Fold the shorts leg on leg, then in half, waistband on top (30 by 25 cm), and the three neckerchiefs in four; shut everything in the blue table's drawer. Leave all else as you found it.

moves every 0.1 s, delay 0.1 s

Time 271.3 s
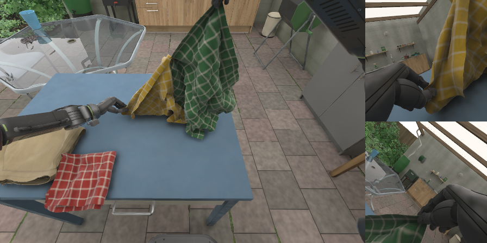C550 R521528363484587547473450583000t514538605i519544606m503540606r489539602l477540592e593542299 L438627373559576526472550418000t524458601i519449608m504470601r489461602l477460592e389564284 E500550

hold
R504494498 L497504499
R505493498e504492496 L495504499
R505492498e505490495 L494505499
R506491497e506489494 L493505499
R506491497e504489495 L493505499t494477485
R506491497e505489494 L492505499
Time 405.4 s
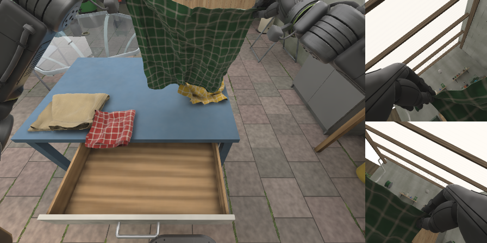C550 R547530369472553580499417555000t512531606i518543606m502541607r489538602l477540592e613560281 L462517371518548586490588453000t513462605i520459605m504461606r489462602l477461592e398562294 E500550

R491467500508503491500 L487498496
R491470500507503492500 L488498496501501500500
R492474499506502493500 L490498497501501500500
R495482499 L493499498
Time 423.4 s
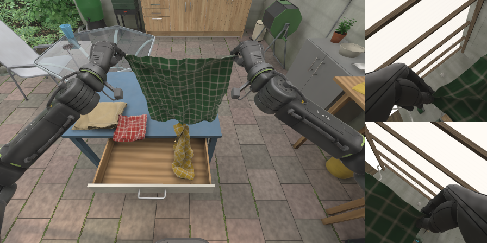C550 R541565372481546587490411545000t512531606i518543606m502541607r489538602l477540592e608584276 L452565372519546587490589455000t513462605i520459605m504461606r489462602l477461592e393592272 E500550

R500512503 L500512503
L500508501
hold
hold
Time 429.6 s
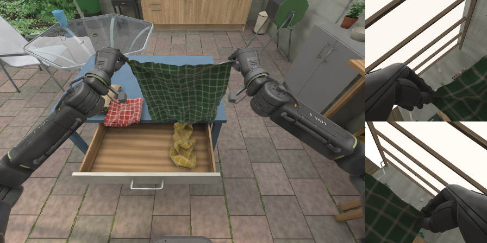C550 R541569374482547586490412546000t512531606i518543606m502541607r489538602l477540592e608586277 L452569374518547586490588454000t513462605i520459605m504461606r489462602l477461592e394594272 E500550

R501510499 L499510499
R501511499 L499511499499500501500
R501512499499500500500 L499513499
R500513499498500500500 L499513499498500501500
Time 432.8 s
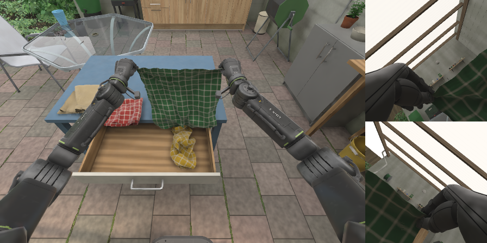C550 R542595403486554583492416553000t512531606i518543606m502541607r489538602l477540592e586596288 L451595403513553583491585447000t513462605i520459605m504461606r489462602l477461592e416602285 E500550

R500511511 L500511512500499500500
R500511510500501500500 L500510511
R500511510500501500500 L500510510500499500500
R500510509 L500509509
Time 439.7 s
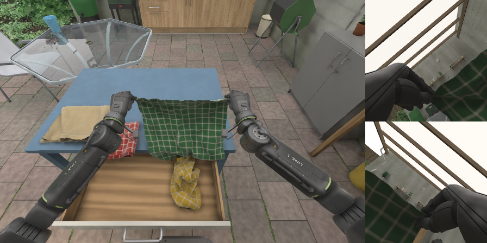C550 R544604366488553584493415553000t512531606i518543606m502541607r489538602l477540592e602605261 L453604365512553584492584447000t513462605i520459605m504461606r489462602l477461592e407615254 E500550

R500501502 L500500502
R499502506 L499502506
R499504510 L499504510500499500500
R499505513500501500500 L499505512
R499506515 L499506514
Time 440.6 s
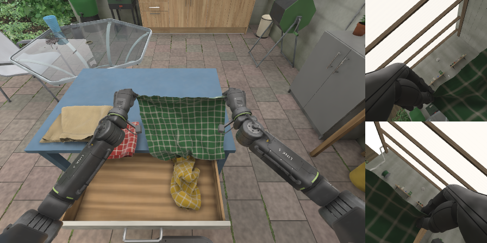C550 R543608375489553584494415553000t512531606i518543606m502541607r489538602l477540592e596608266 L453608374511554584493584447000t513462605i520459605m504461606r489462602l477461592e412617259 E500550

R499510520500501500500 L499510519
R499511520e484504513 L499510520501499500500
R499511521501501499500e483503514 L499511520501498500500
R499511521501501499500 L499511521
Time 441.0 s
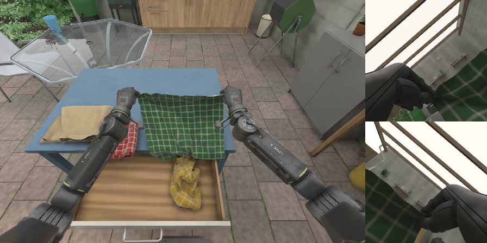C550 R543611382490553584494415553000t512531606i518543606m502541607r489538602l477540592e591609270 L452612381509553584494585447000t513462605i520459605m504461606r489462602l477461592e418618263 E500550

R499512521500501500500 L500511521
R500512521500502500500 L499512521500499500500
R500512520 L499512520500498500500
R499513519 L499512519
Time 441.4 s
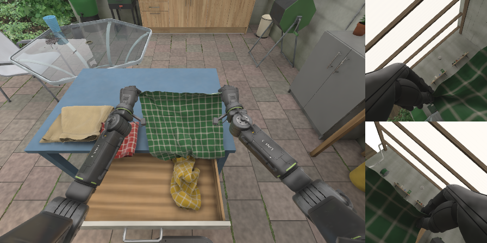C550 R543616389491553584494415553000t512531606i518543606m502541607r489538602l477540592e584611274 L452616389508553585495585447000t513462605i520459605m504461606r489462602l477461592e426619268 E500550

R499513519500501500500 L500513519
R499513518 L500512518500499500500
R499513517500502500500 L500513517
R500512516 L500512516500498500500
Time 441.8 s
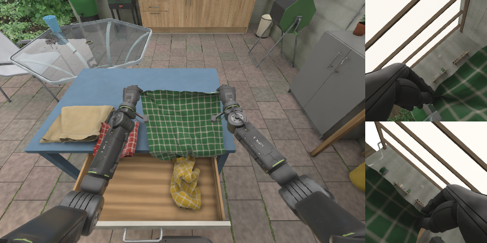C550 R542620396492553585495415553000t512531606i518543606m502541607r489538602l477540592e577611278 L452620395507553585496585447000t513462605i520459605m504461606r489462602l477461592e436619272 E500550

R500511515 L500512515
R500510514500501500500 L500510514
R500509512 L501510512
R500508510 L501509510500499500500
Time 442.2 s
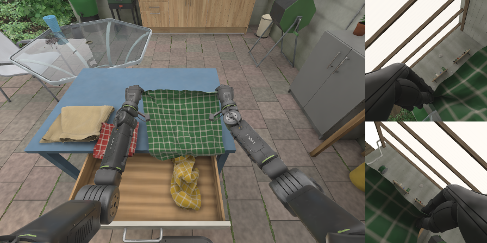C550 R542624401493553585496415553000t512531606i518543606m502541607r489538602l477540592e572610282 L452624401506553585496585447000t513462605i520459605m504461606r489462602l477461592e445617277 E500550

R500506508500501500500 L501508508
R499504505 L501504505
R500501502
hold
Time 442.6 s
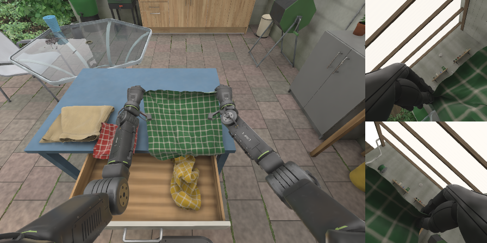C550 R542626403494553585496415553000t512531606i518543606m502541607r489538602l477540592e571608284 L452627403506553585496585447000t513462605i520458605m504461606r489462602l477461592e450615280 E500550

hold
hold
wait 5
R500498498e500505501 L500498498e497505501
Re500510499 Le492510500
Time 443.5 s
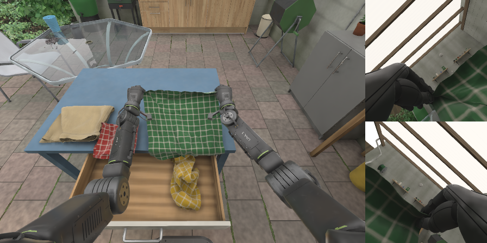C550 R543627403494553585496415553000t512531606i518543606m502541607r489538602l477540592e571608285 L452627403506553585497585447000t513462605i520458605m504461606r489462602l477461592e450615280 E500550

Re501516499 L499498499e486516500
R499497499e500520499 Le480518501
Re501522499 Le475520501
Re503523500 Le470520502
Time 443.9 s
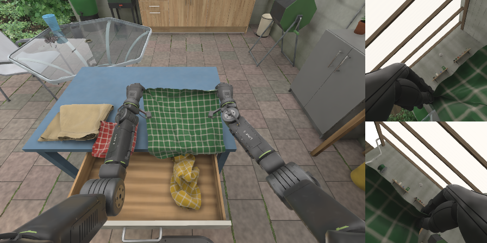C550 R543622403494553585496415553000t512531606i518543606m502541607r489538602l477540592e571609284 L452622403505553585497585447000t513462605i520458605m504461606r489462602l477461592e444616280 E500550

Re507521502 L500498498e468519504
Re510519504 Le469517505
Re512516505 Le472515506
R500499498e512514506 Le476513507
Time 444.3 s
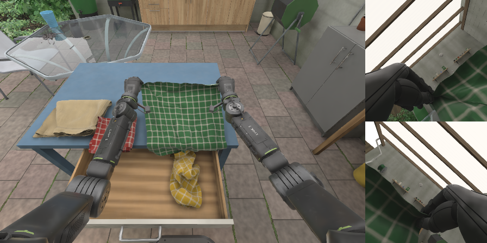C550 R543613404494553585496415553000t512531606i518543606m502541607r489538602l477540592e575608284 L452613403505553585497585447000t513462605i520458605m504461606r489462602l477461592e433614280 E500550

Re511512506 L500499499e480511507
Re509510505 L500500499e485509506
Re506508504 Le489507505
R500500499
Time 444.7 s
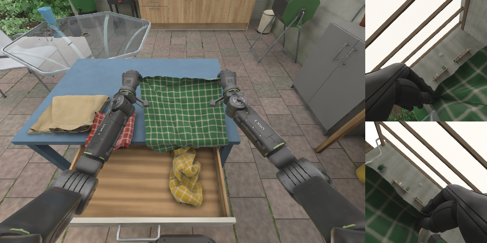C550 R542606403494553585496415553000t512531606i518543606m502541607r489538602l477540592e578604286 L452606403505553585497585447000t513462605i520458605m504461606r489462602l477461592e427611282 E500550

hold
R500499499
hold
hold
hold
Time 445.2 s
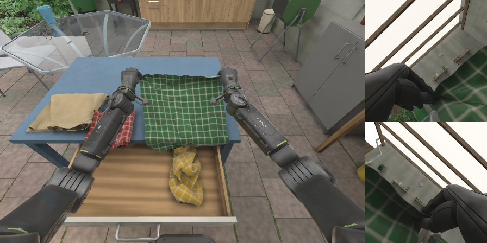C550 R543604403494553585496415553000t512531606i518543606m502541607r489538602l477540592e579603286 L452605403506553585497585447000t513462605i520458605m504461606r489462602l477461592e426609282 E500550

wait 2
R500500501 L500500501
R501501504 L501501504
R501502508499500500500 L501502508499500500500
R502503510 L501502510
R502503512 L501503512
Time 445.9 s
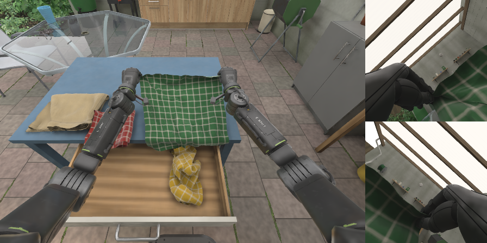C550 R543605405494553584496415553000t512531606i518543606m502541607r489538602l477540592e577603288 L452605405506553584497585447000t513462605i520458605m504461606r489462602l477461592e428609284 E500550

R502503513499500500500 L502503513499499500500
R501503513 L502503513498499500500
R502503513498500499500 L502503513
R501503512 L501503513
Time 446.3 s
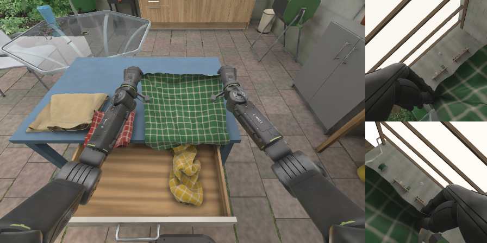C550 R543607410494554584496416554000t512531606i518543606m502541607r489538602l477540592e572601290 L453607410505555584497584446000t513462605i520458605m504461606r489462602l477461592e432607288 E500550

R502502512 L502503512499500501500
R501503510499500500500 L501503510
R501502508 L502502508499500500500
R500501504499500500500 L501501504499500500500
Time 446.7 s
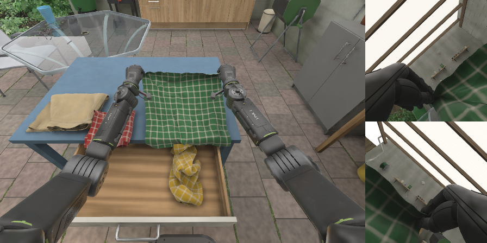C550 R544608414494555583496417555000t512531606i518543606m502541607r489538602l477540592e568600293 L453608414505556583496583445000t513462605i520458605m504461606r489462602l477461592e437604291 E500550

hold
hold
hold
hold
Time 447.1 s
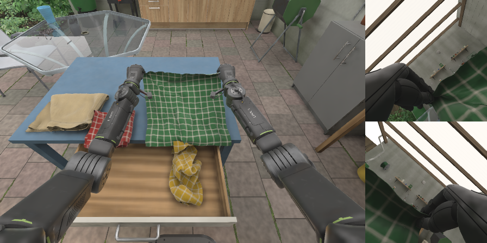C550 R544609416494556583496417556000t512531606i518543606m502541607r489538602l477540592e567599294 L454609415505556583496583444000t513462605i520458605m504461606r489462602l477461592e438604292 E500550

hold
hold
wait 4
R501496494 L499496494
R502494490 L500495490
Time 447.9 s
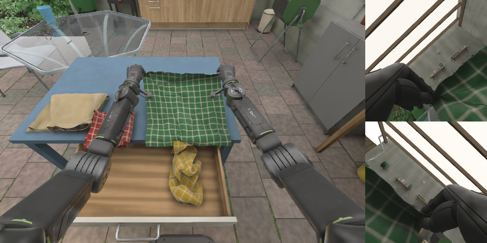C550 R544608415494556583496417556000t512531606i518543606m502541607r489538602l477540592e567599294 L454608415505556583496583444000t513462605i520458605m504461606r489462602l477461592e437604292 E500550

R502493485 L501493485
R502493482499500500500 L502494483
R502494481 L503494481499500500500
R502494480 L503494480
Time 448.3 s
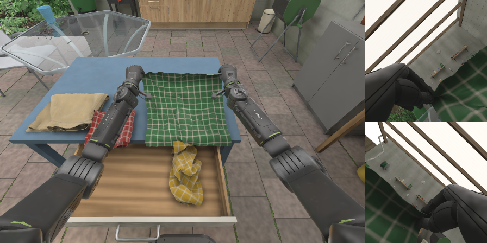C550 R545607411494557582496418556000t512531606i518543606m502541607r489538602l477540592e575600291 L454607410505556582496583444000t513462605i520458605m504461606r489462602l477461592e431606288 E500550

R502495479499500500500 L503495478
R502495477 L503495476499500500500e479505488
R503495476499500500500 L504496475
R503496475499499500500 L504496474498501500500
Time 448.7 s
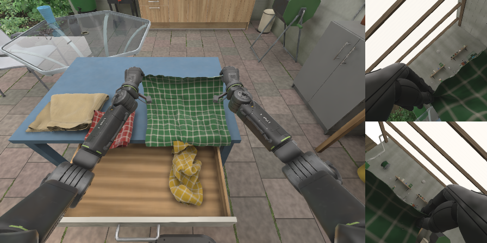C550 R546605404494557582496418557000t512531606i518542606m502541607r489538602l477540592e582600287 L455605403504557582496582443000t513462605i520458605m504461606r489462602l477461592e424607284 E500550

R503497474498499500500 L505497473
R503497473e522499486 L504498472
R503498472e521499486 L504499471499500500500
R504500471499500500500 L505500471
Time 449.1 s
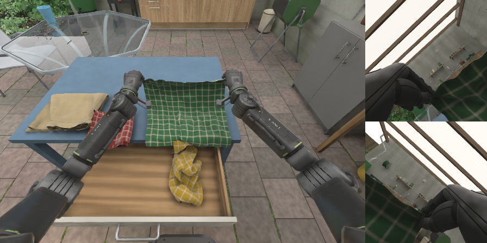C550 R546604395494559581495419559000t512531606i518542606m502541607r489538602l477540592e590600282 L456604394505559581496581442000t513462605i520458605m504461606r489462602l477461592e419609279 E500550

R504502471499500500500 L505501470498500500500
R504503470498500500500 L505503469
R504504470 L505504469
R504506469 L505506468499500500500
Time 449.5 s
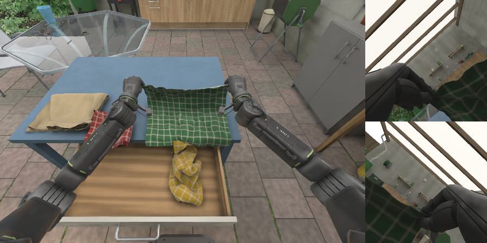C550 R548605387494560580495420560000t512531606i518542606m502541607r489538602l477540592e595601277 L458605385505560580496580440000t513462605i520458605m504461606r489462602l477461592e416611274 E500550

R503508469499500500500 L505507468498500500500
R503509469498500500500 L505509469e492506480
R503510470 L504510469
R502511471e512501481 L504511469
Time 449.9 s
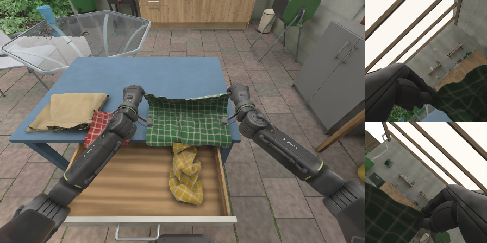C550 R549608375494561579495421561000t512531606i518542606m502541607r489538602l477540592e601602268 L460608374505561579496579439000t513462605i520458605m504461606r489462602l477461592e413615265 E500550

R502513471 L503513469
R501515471 L503515470
R501518472 L503518471
R501520473 L503520472
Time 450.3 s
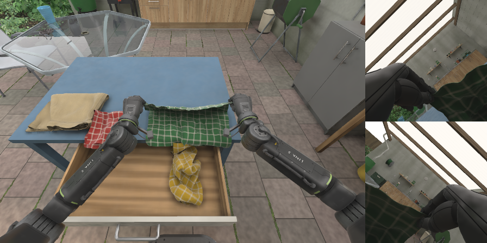C550 R549613366494562579495421561000t512531606i518542606m502541607r489538602l477540592e604604261 L461613364505561579496579439000t513462605i520458605m504461606r489462602l477461592e412618256 E500550

R501521474 L502521473
R501521475 L502521474
R501521477 L501521476e503506474
R501521479 L501521477
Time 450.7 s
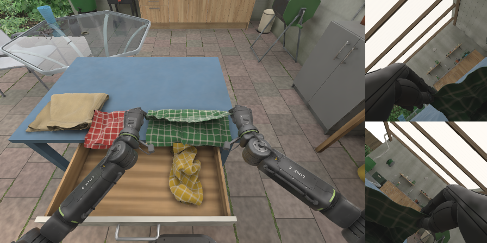C550 R550620358494562579495421561000t512531606i518542606m502541607r489538602l477540592e604606253 L461620356505561579496579439000t513462605i520458605m504461606r489462602l477461592e413621246 E500550

R500520480501500500500e500505484 L501520479
R500519481 L501519481501500500500
R500519483 L501519482
R500518484501500500500 L501519484
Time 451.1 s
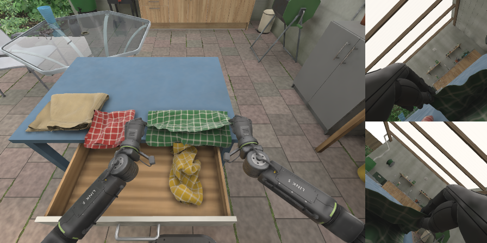C550 R550627352494561579496421561000t512531606i518542606m502541607r489538602l477540592e604608248 L462627349505561579496579439000t513462605i520458605m504461606r489462602l477461592e415623238 E500550

R500517486 L501518485501500500500
R500517487501500500500 L500517486
R500516489501500500500 L500516488502500500500
R499514490 L500515489e509502486
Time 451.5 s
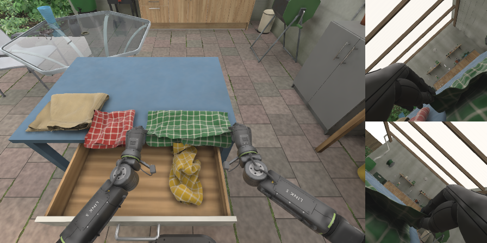C550 R550633348494560580496420560000t512531606i518542606m502541607r489538602l477540592e603610244 L462632345505560580496580440000t513462605i520458605m504461606r489462602l477461592e419624232 E500550

R499513491501500500500 L501514490
R499511492 L500512492
R500507494 L500508494
hold
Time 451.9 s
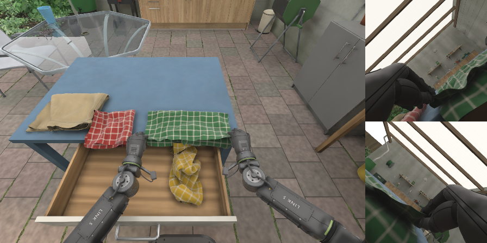C550 R550637345494559580496419559000t512531606i518542606m502541607r489538602l477540592e602611242 L462637342505559580496581441000t513462605i520458605m504461606r489462602l477461592e421625228 E500550

R500501498
hold
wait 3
R500499500
R500500501 L499499500
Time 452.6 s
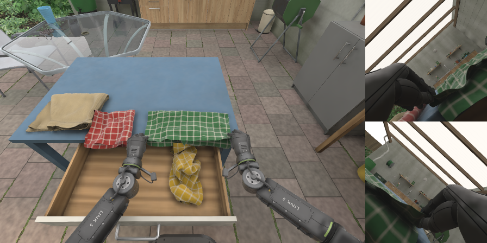C550 R550637345494559580496420559000t512531606i518542606m502541607r489538602l477540592e602611241 L462637342505559580496581441000t513462605i520458605m504461606r489462602l477461592e421625228 E500550

hold
hold
R499499499501500500500
hold
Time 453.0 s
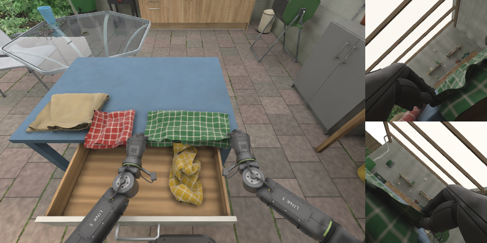C550 R550637346494559580496419559000t512531606i518542606m502541607r489538602l477540592e602611242 L462637342505559580496581441000t513462605i520458605m504461606r489462602l477461592e421625228 E500550

hold
hold
R500496503 L499496504
R499492507 L499493508
R499489512 L498489512
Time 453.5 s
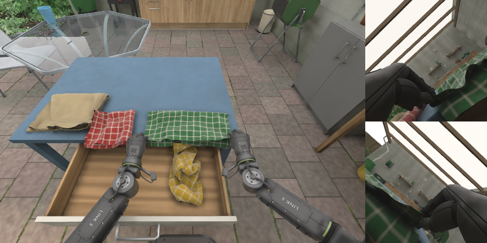C550 R550637346494559581496419559000t512531606i518542606m502541607r489538602l477540592e601611242 L462637343505559580496581441000t513462605i520458605m504461606r489462602l477461592e421625229 E500550

R498487514 L498488514
R499485516 L498486516
R499484518 L498485518
R498483519e500497518 L498483521
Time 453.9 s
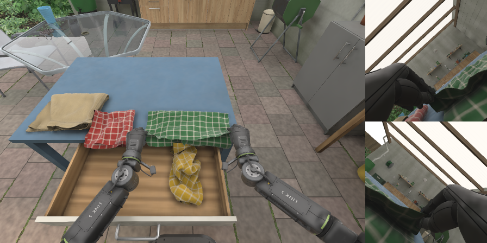C550 R549633351494559581496419559000t512531606i518542606m502541607r489538602l477540592e601611246 L461633348505559580496581441000t513462605i520458605m504461606r489462602l477461592e420625235 E500550

R498483521 L497483522
R498483523 L497483524
R498483525 L497483525
R497483526 L497483527
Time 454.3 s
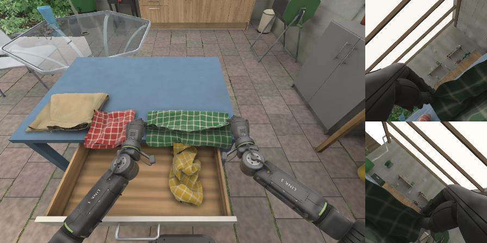C550 R549627358494559581496419559000t512531606i518542606m502541607r489538602l477540592e600610253 L461627356505559580496581441000t513462605i520458605m504461606r489462602l477461592e418623244 E500550

R497483527 L496483528
R497482528 L496483530
R497482530 L495483531
R497482531 L495482532e498489533
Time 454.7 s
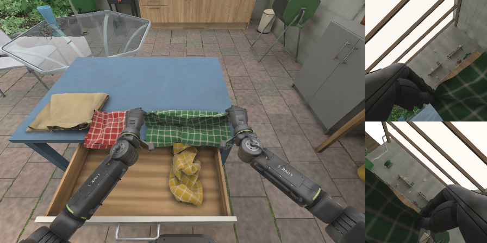C550 R548622368494559581496419559000t512531606i518542606m502541607r489538602l477540592e598609260 L460622365505559580496581441000t513462605i520458605m504461606r489462602l477461592e417621254 E500550

R497483532 L495483533e498488533
R497484532 L495484533e500487533
R497485533 L495485534e502487532
R497486533 L495486534e504487531
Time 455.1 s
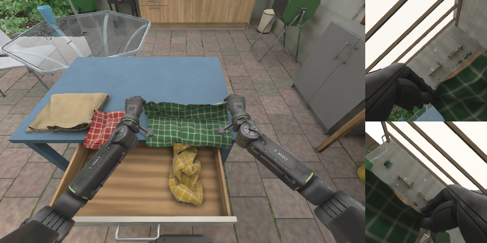C550 R547617379494559581496419559000t512531606i518542606m502541607r489538602l477540592e594607269 L458617377505559580496581441000t513462605i520458605m504461606r489462602l477461592e417617264 E500550

R497488533 L495487533e506487530
R497489532 L496489533501500500500e509488529
R497490532 L496490532
R497491531501500500500 L496491532
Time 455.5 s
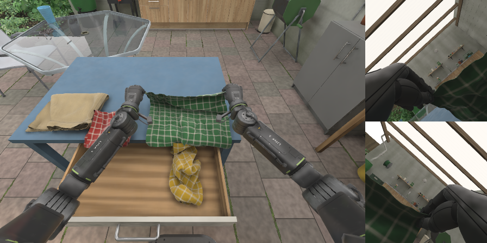C550 R546613390494559581495419559000t512531606i518542606m502541607r489538602l477540592e589605278 L457613388505559581496581441000t513462605i520458605m504461606r489462602l477461592e419613274 E500550

R496492530 L496492531501499500500
R497493529e479492523 L497493530
R497494528501500500500e478491522 L497493529502500500500
R498494527e477491521 L497494528
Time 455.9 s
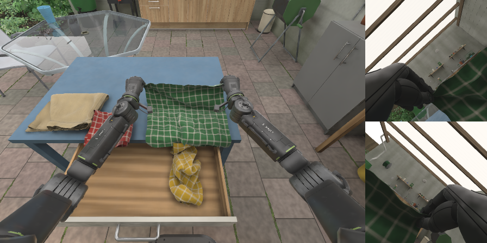C550 R545611401494558581495419558000t512531606i518542606m502541607r489538602l477540592e582602285 L456611399505558581497581442000t513462605i520458605m504461606r489462602l477461592e424610281 E500550

R497494526502500500500e475492520 L497494527
R498495524e474492519 L497495525
R497496523 L498496524501499500500
R498496521 L498496522
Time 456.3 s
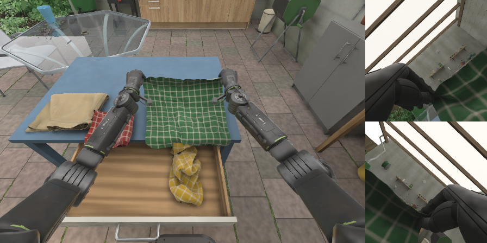C550 R545609410494557582495418556000t512531606i518542606m502541607r489538602l477540592e574600291 L455609408505557582496582443000t513462605i520458605m504461606r489462602l477461592e430606288 E500550

R498497519 L498497520
R498498516501501500500 L498496517501500500500
R498498513 L499499514
R498499508
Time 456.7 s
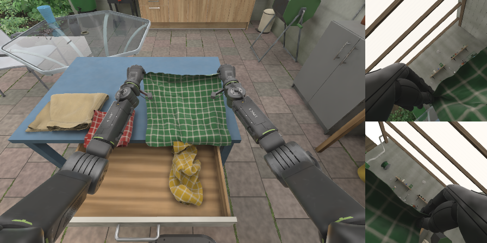C550 R544609417494556583496417556000t512531606i518542606m502541607r489538602l477540592e566597296 L454609416505556583496583444000t513462605i520458605m504461606r489462602l477461592e439602293 E500550

R499498503500500500500
hold
hold
hold
